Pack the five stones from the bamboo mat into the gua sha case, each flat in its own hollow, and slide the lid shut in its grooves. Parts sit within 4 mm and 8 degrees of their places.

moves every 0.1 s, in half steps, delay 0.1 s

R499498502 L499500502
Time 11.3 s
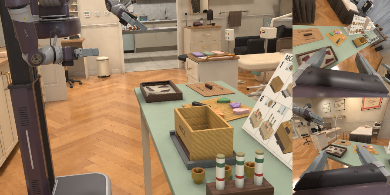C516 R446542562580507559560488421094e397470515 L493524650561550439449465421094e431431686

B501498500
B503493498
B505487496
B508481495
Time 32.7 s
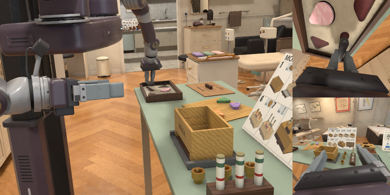C516 R484541405593507537538488408094e425470372 L500599661491595531404500471021e489490603

L499522497
L499520497
L500516500
L502510501
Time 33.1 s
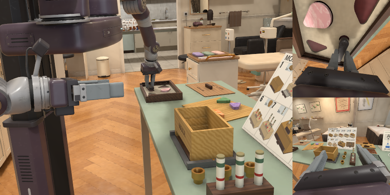C516 R484541405593507537538488408094e425470372 L500604661490595530404499471021e489495603

L501508498
L500504500
L500504500500500500510
hold
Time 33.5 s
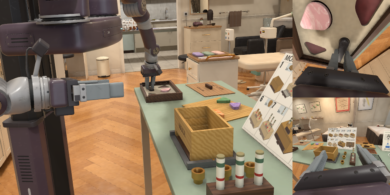C516 R484541405593507537538488408094e425470372 L500607661490595530404499471021e489498603

hold
hold
hold
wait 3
L501498498
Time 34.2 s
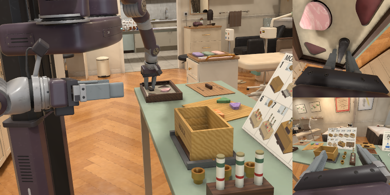C516 R484541405593507537538488408094e425470372 L500607661490595530404499471031e489498603

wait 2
L500474500
L503452497500502500500
L527450483499506497500
L555456471499512497540
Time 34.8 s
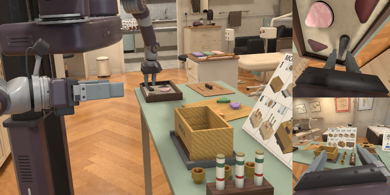C516 R484541405593507537538487408094e425470372 L501602661491595531404500472031e490493603

L578462459498526499540
L593470448496540500528
L598474442496548500500
L597478439496552498500
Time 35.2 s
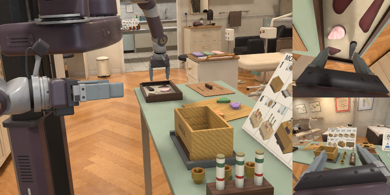C516 R484541405593507537538488408094e425470372 L517593653498595531400500491076e497483599

L594482436496554498500
L593486433496554500500
L593490428496554500500
L590492425496554498500
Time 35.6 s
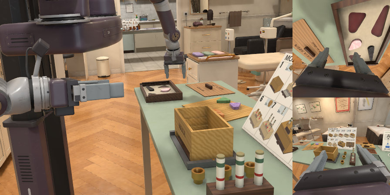C516 R484541405593507537538488408094e425470372 L538589639509596527405501530076e508476593

L587496422498554499500
L586500419498554499500
L584502414499554497500
L579506410501554498500
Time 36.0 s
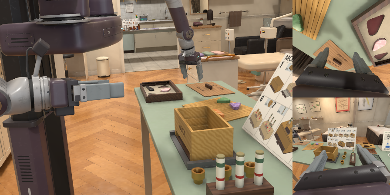C516 R484541405593507537538488408094e425470372 L557588623519596520425501566076e518474587

L574510407501554498500
L574510407502552496500
L568514405502552496500
L562518405502554496500
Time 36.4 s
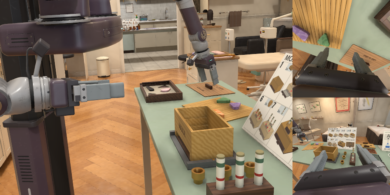C516 R484542405593507537538488408094e425470372 L574590603526596512457500590076e526476577

L558520403502554496500
L554522403502550496500
L545524408500540496500
L537524418499528497500
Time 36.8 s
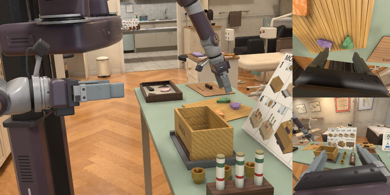C516 R484542405593507537538488408094e425470372 L586595582531595503495499600076e530484566

L526520437499516497500
L515514459496506498500
L507506479496502498500
hold
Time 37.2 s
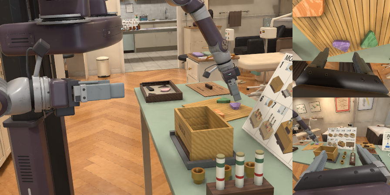C516 R484542405593508537538488408094e425470372 L593599568532595498508500600076e533490558

hold
L499498502
hold
hold
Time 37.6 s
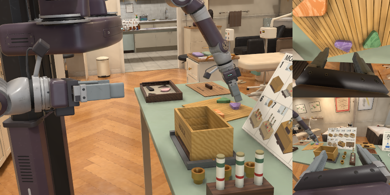C516 R484542405593507537538488408094e425470372 L593600567532595497508501600076e532490558

hold
L497498503
hold
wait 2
L499508502
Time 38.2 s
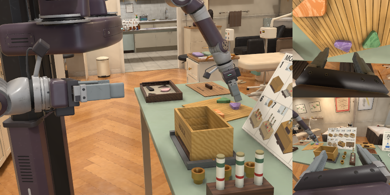C516 R484542405593507537538488408094e425470372 L592599568533595497509500600076e532490558

L498518504502502501500
L498522504
L499524502
L497522501500500500500
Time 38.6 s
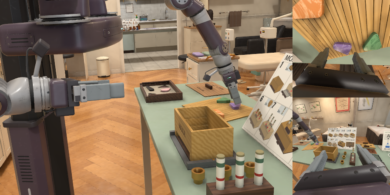C516 R484542405593507537538488408094e425470372 L592603568532595497510500600076e532494558

L497516501
L499508502
L497504501
hold
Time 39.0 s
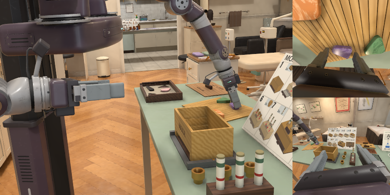C516 R484542405593507537538488408094e425470372 L592607568532595497510500600076e532498558

hold
hold
L500498500500500500460
L500500500500500500460
L499500502500500500460
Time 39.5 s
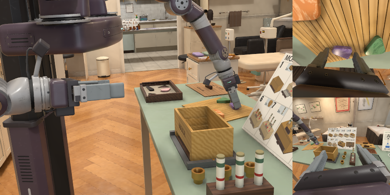C516 R484542405593507537538488408094e425470372 L592607568532595497510500600068e532498558

L497500501500500500490
L497500501500500500490
L497500501500500500490
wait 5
L497482501
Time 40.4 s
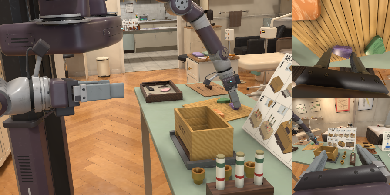C516 R484542405593507537538488408094e425470372 L592607568532595497509500600059e532498558

L496464505500498500500
L495444522497486501500
L486436538495470502500
L478440553491448501500
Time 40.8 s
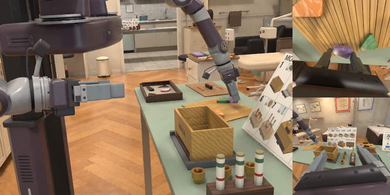C516 R484542405593507537538488408094e425470372 L591598571532595499502501600059e532490559

L471452564487430501500
L468460567485422500500
L462466564487422499500
L457472562487422499500
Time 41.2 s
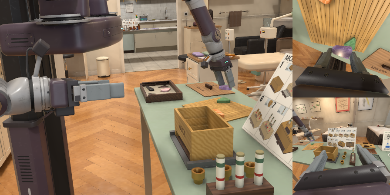C516 R484542405593507537538488408094e425470372 L585589584530595506451510587059e532477565

L452478562487420501500
L446486562488420502500
L440492559488420502500
L437496556490420502500
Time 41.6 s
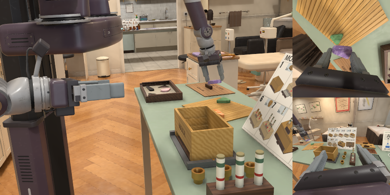C516 R484542405593507537538488408094e425470372 L574585597524596514411516542059e530469572

L433500552491420505500
L432506547493420506500
L432510543494420508500
L434514539496420509500
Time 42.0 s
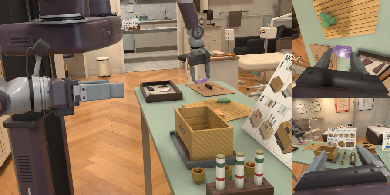C516 R484542405593507537538488408094e425470372 L559586607510598517402513482059e524469577

L432516537496420509500
L431518536499420513500
L429522535500420515500
L431522534502420516500
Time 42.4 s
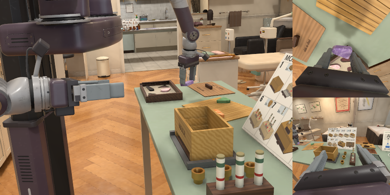C516 R484542405593507537538488408094e425470372 L544590615490598515430504429059e520474582

L434522533504422517500
L434522533506432518500
L438522533505444515500
L451518529502466510500
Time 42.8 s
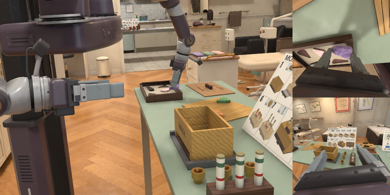C516 R484541405593507537538488408094e425470372 L529596622471596507477500403059e517483589

L465512522500484504500
L482506512
hold
hold
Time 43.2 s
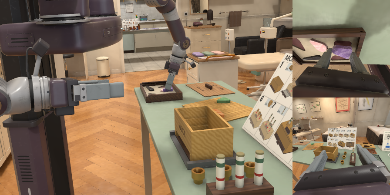C516 R484541405593507537538488408094e425470372 L523598625468595503489500401059e513488593

hold
hold
hold
L497506501
L496514500
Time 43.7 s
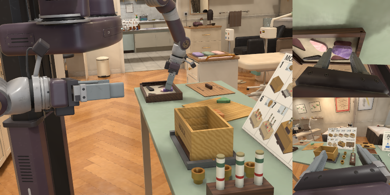C516 R484541405593507537538488408094e425470372 L523598625468595503489500401059e513488593

L496518498
L498520499500502500500
L498520499
L499516502
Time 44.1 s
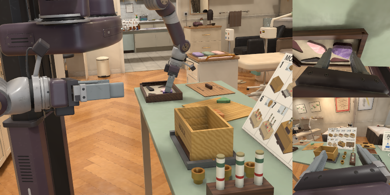C516 R484541405593507537538488408094e425470372 L522603625468595503488499401059e513492593

L500510500
L500506500
L500504500
L500504500500500500510
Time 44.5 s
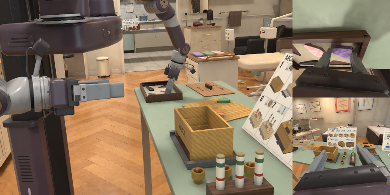C516 R484541405593507537538488408094e425470372 L522606625468595503488499401059e513496593

hold
L498500499
hold
hold
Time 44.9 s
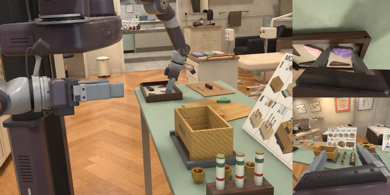C516 R484541405593507537538488408094e425470372 L522606625468595503488499401069e513496593

hold
L500476500
L502454494
L517452475500506496500
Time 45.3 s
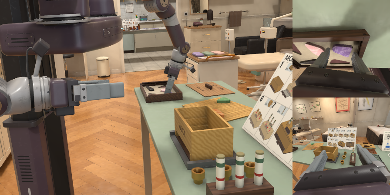C516 R484541405593507537538488408094e425470372 L522603625468595504488500401069e513494593

L534460449500514489483
L551470426498526480500
L562480409494534474500
L566486404491538470500
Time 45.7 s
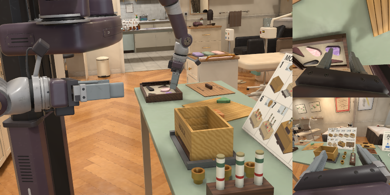C516 R484541405593507537538488408094e425470372 L531595613480598507473501404052e516480587

L566490404488540471500
L566492404486540472500
L566494404485540474500
L565498402482540475500
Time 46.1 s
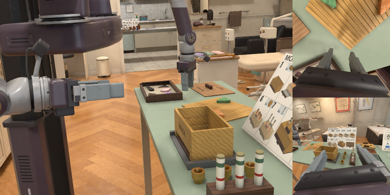C516 R484542405593507537538488408094e425470372 L546593591502600502446502416052e521472577

L562504398479540478500
L562510398478542480500
L555516400477540482500
L546520406480534485500
